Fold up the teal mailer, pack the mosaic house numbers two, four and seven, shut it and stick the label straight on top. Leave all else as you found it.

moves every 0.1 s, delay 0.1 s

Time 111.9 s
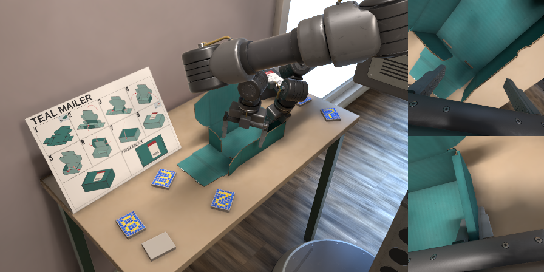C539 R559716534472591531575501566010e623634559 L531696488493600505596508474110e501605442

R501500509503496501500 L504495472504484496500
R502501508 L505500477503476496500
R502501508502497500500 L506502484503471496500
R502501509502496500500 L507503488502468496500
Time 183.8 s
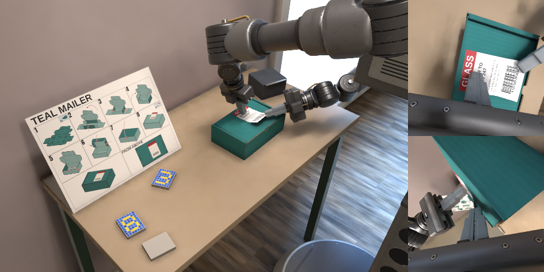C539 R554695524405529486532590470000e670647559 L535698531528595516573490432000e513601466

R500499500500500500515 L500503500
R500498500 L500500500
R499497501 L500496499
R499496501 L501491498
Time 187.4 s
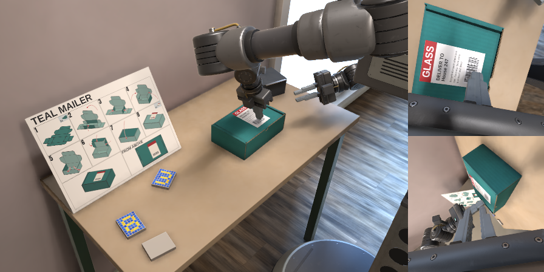C539 R581683534405529486532590470015e695633571 L549694518528595516573490432000e507602456

hold
R500497500500500500540 L498495497500500500540
R500493500500500500540 L495490493500500500540
R500487500500500500540e500493508 L491482488500500500540
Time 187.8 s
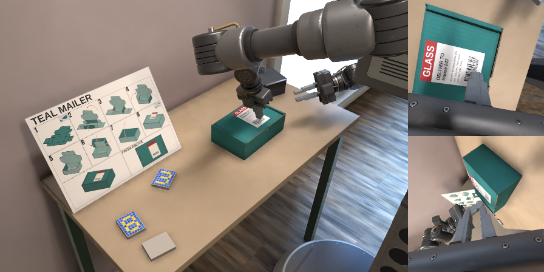C539 R581682534405529486532590470030e695632571 L548692517528595516573490432000e505601455

R500482500500500500540 L488475483500500500540
R500476500500499500535 L484467478500500500540e479475477
R500473499 L482462475500500500540
R500475500500500500500 L483464476500500499540
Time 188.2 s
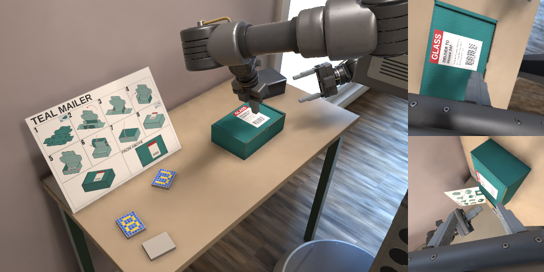C539 R581675534406529486533590470079e695630574 L543682510528595516573490432000e500595449

R500478499 L485469479500500499540
R500484500 L489478485499500500540
R500490500 L493486491499500500540
R500495501 L497493496500500500531
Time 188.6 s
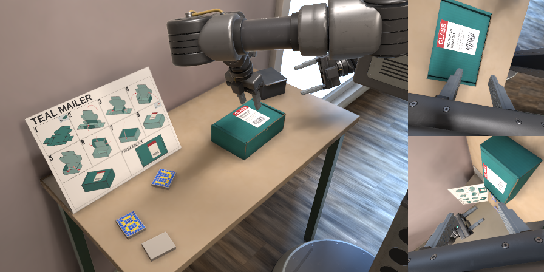C539 R581666534406530486533590470080e697626577 L537670502528595516573490433064e493586438

hold
hold
L500500500
hold
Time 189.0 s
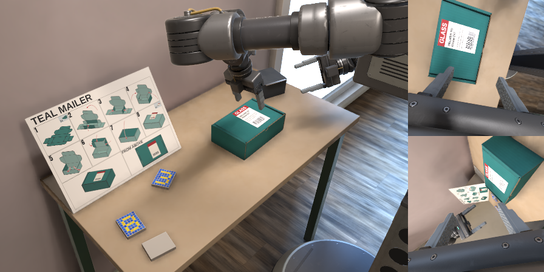C539 R581666534406529486532590470080e697626577 L537669502528595516573490432080e493585438

hold
hold
hold
hold
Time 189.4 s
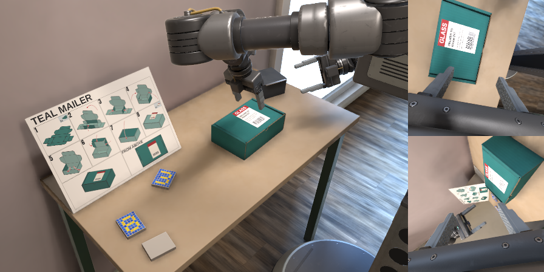C539 R581666534405529486532590470080e697626577 L537669502528595516573490432080e493585438

hold
hold
hold
hold
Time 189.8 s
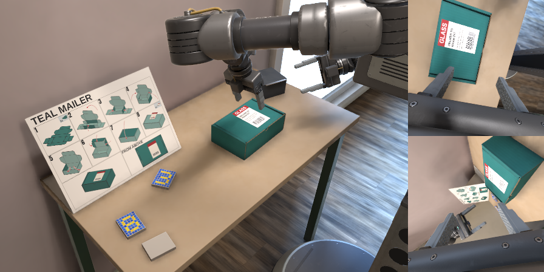C539 R581666534405529486532590470080e697626577 L537669502528595516573490432080e493585438

done
